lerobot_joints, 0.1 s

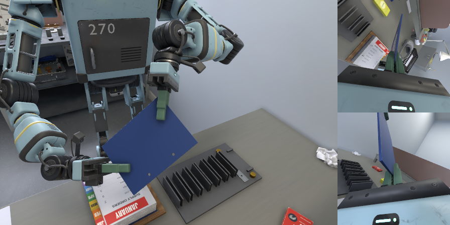R joints 41 23 -41 65 -13 44 7, 578 -98 934, 53 80 28, 51 -56 65, 3. L joints 78 22 -66 105 40 -79 -60, 545 8 1052, 60 -31 -74, 51 -56 65, 3. Torso joints 495. Base. Camera 930 -165 1385, -71 35 -61, 40 91 7
{"right_j1.pos": 41.0, "right_j2.pos": 23.0, "right_j3.pos": -41.2, "right_j4.pos": 64.9, "right_j5.pos": -13.3, "right_j6.pos": 44.0, "right_j7.pos": 7.3, "right_grip.pos": 2, "left_j1.pos": 78.4, "left_j2.pos": 21.9, "left_j3.pos": -66.0, "left_j4.pos": 105.4, "left_j5.pos": 40.2, "left_j6.pos": -79.0, "left_j7.pos": -59.8, "left_grip.pos": 2, "t1.pos": 495.1, "forward.pos": 0.0, "left.pos": 0.0, "turn_left.pos": 0.0}

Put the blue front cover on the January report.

{"right_j1.pos": 41.0, "right_j2.pos": 23.0, "right_j3.pos": -41.1, "right_j4.pos": 64.9, "right_j5.pos": -13.2, "right_j6.pos": 44.0, "right_j7.pos": 7.2, "right_grip.pos": 0, "left_j1.pos": 78.3, "left_j2.pos": 21.9, "left_j3.pos": -66.0, "left_j4.pos": 105.6, "left_j5.pos": 39.8, "left_j6.pos": -79.4, "left_j7.pos": -59.2, "left_grip.pos": 39, "t1.pos": 495.2, "forward.pos": -0.1, "left.pos": 0.1, "turn_left.pos": 0.0}
